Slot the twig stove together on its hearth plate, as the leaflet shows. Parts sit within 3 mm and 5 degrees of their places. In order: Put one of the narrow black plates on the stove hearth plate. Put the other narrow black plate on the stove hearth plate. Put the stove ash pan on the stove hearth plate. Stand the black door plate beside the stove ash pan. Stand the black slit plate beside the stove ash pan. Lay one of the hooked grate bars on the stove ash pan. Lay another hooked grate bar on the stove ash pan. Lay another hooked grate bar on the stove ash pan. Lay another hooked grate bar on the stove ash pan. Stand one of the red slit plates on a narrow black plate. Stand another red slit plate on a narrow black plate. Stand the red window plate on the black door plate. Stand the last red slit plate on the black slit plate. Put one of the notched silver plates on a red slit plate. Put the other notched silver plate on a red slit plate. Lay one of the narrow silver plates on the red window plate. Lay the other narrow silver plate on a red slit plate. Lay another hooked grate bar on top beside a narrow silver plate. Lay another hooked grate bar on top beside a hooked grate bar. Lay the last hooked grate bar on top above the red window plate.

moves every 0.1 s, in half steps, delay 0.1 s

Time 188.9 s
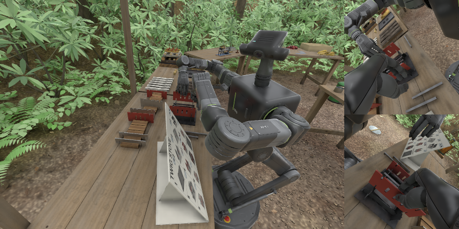C535 R525625498503600492503492400000t516542624i521554626m505552625r488549621l473550609e587594557 L539612434500600504483504402013t515467624i523440625m506439626r490460566l478461559e538576332

R500510500
R500518500
R501518499
R501520499
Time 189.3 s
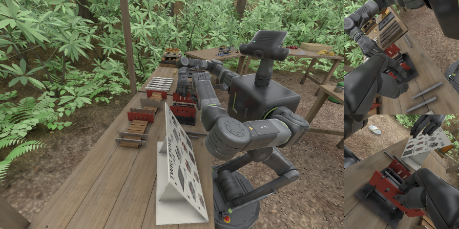C535 R525628498503600492503492400000t516542624i521554626m505552625r488549621l473550609e587594557 L539612434500600504483504402013t515467624i523440625m506439626r490460566l478461559e538576332

R501522499
R501522499
R503522497
R503520497
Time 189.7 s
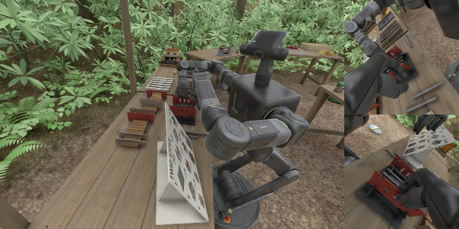C535 R525633498503600492503492400000t516542624i521554626m505552625r488549621l473550609e588594557 L538612434500600504483504402013t515467624i523440625m506439626r490460566l478461559e538576332

R501520499
R501512499
hold
hold
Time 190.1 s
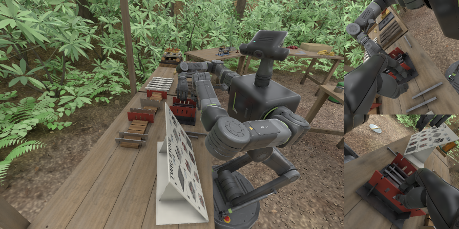C535 R525636498503600492503492400000t516542624i521554626m505552625r488549621l473550609e589594557 L539612434500600504483504402013t515467624i523440625m506439626r490460566l478461559e538576332

Rt501526488i499482492m500495498r500497498
Rt500509497i500494498m500498499r500499499
R501498499t500499500i500501500m500501500r500501500l500501500
R500492500t500499500i500501500r500501500l500502500
R497470503t500499500i500502500m500502500r500502500l500503500
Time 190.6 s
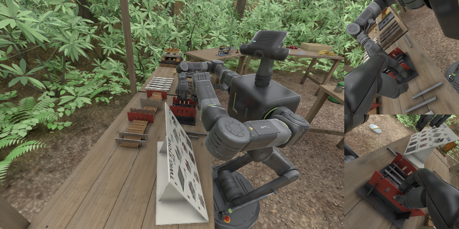C535 R525636498503600492503492400000t516540625i521556626m504553625r488550621l473550609e589594557 L539612434500600504483504402013t515467624i523440625m506439626r490460566l478461559e538576332

R488446508500502503500t500499500i500502500m500503500r500503500l500503500
R460448533500506506500t500495499i500505499m500506500r500508500l499506500
R428466563501508510500t499490499i500508499m500510500r500508500l499509500
R407488582502510511500i500507499m500507500r500509500l498511501
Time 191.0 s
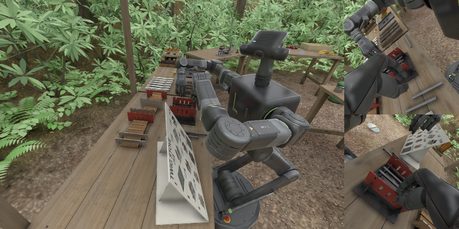C535 R518628504499600492500492400010t516535624i521561625m504560625r488557621l473557609e585594557 L539612434500600504483504402013t515467624i523440625m506439626r490460566l478461559e538576332

R401498587501512513500t499494500i500504500m500504500r500507500l500508501
R402504586502512514500m500501500l500506500
R402506586502512514500
R404506584505512514500i500499500
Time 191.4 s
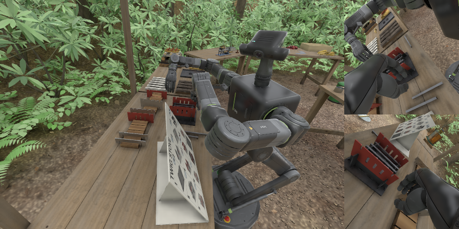C535 R500628519492599492494492401020t515529624i521565625m504564625r488564621l472566609e579592556 L538612434500600504483504402013t515467624i523440625m506439626r490460566l478461559e538576332

R404510584504512513500
R405512583504512513500
R413514576504510513500e428488477
R429514562505508512500
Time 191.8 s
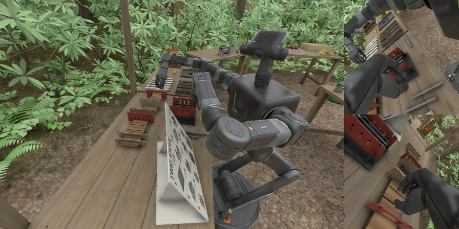C535 R479631537483598494486492401020t515529624i521564625m504564625r488564621l472567609e562591552 L538612434500600504483504402013t515467624i523440625m506439626r490460566l478461559e538576332

R447512546504506510500
R473508524503504506500
R491502508
hold
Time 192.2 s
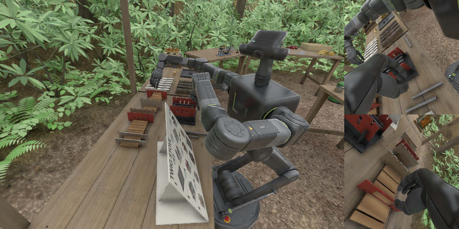C535 R472633544479598496484492402020t515529624i521564625m504564625r488564621l472567609e556590549 L538612434500600504483504402013t515467624i523440625m506439626r490460566l478461559e538576332

hold
hold
R501516499t500504500i500495500m500495500r500496500l500495500
R501534499
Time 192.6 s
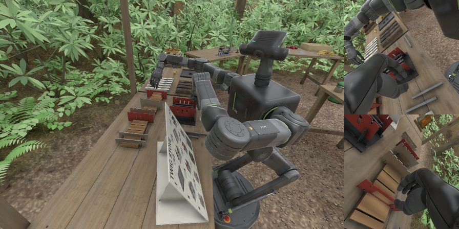C535 R472634544478598497484493402018t515530624i521563625m504563625r488564621l472566609e556590549 L538612434500600504483504402013t515467624i523440625m506439626r490460566l478461559e538576332

R503544500t500504500i500495500m500495500r500496500l500495500
R504538499t500504500i500494500m500495500r500496500l500495500
R503528497i500495500m500495500r500496500l500495500
R503518497t500504500i500494500m500495500r500496500l500495500
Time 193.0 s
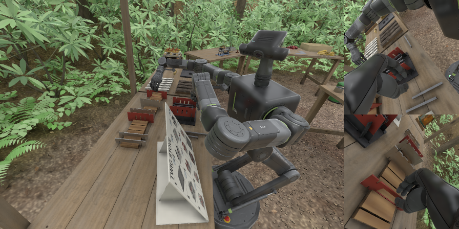C535 R472642544478598497484493402008t515534624i521557626m504557625r488559621l472560609e556592549 L538612434500600504483504402013t515467624i523440625m506439626r490460566l478461559e538576332

R501508499t500504500i500494500m500495500r500496500l500495500
Rt500504500m500496500r500496500l500495500
Rt500501500i500498499m500499500r500495500
Rt501513495i499492496m500497498r500492500l500494500
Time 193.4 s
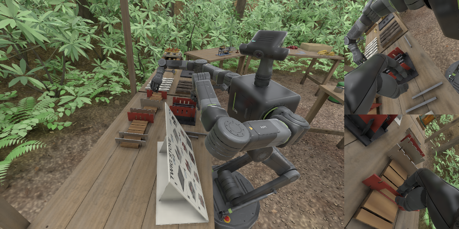C535 R472644544478598497484493402001t515537625i521552626m504552626r488554621l472554609e556593549 L538612434500600504483504402013t515467624i523440625m506439626r490460566l478461559e538576332

Rt503526488i499486493m500494496
Rt505536481i499482491m500492495r501494498
R503494497i498484491r501495497
R503490497t505536481i498481491m501492496r501494497
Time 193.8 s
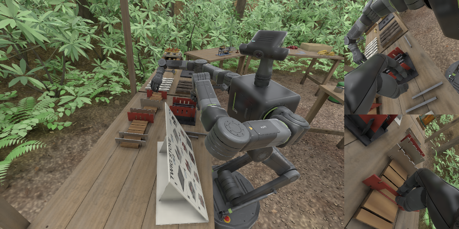C535 R472644544478598497484493402000t515538624i521550626m504550624r488550622l472549609e556593549 L538612434500600504483504402013t515467624i523440625m506439626r490460566l478461559e538576332

R503480497t505535482r501494497
R503466497
R503444497501502501500
R503424497
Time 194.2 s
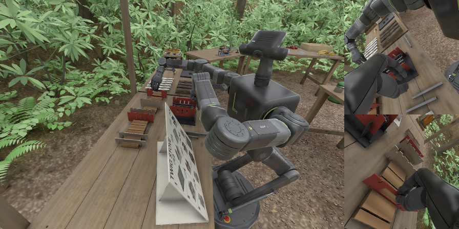C535 R472640544478598497484493402000t515539624i520551626m505551625r488550622l472549609e556592549 L538612434500600504483504402013t515467624i523440625m506439626r490460566l478461559e538576332

R503414497i498478489
R501422499
R501450499
hold
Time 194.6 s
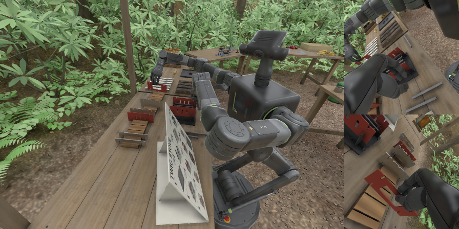C535 R472626544478597497483493402000t517540624i522552626m505550624r488548621l472549609e556589549 L538612434500600504483504402013t515467624i523440625m506439626r490460566l478461559e538576332

hold
Rt502533482r500497498
hold
R501492480500494500500
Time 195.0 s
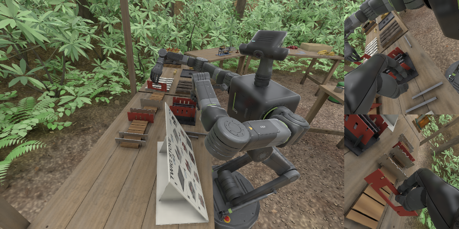C535 R472625544478597497483493402000t517540624i522552626m505550624r488548621l472549609e556589549 L538612434500600504483504402013t515467624i523440625m506439626r490460566l478461559e538576332

R497488452500484500500e483488494
R505480420500468500500
R527470402500452500500
R552466396497442500500
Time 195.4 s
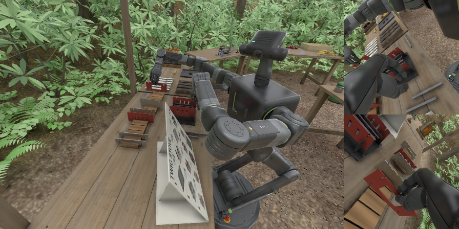C535 R472623534479598494497493400000t517540624i522552626m505551625r487547620l472549609e554587548 L538612434500600504483504402013t515467624i523440625m506439626r490460566l478461559e538576332

R564464401497438500500
R571466409497438500500
R572466413497438500500
R576468415497436500500t501533483i496476488r501498500
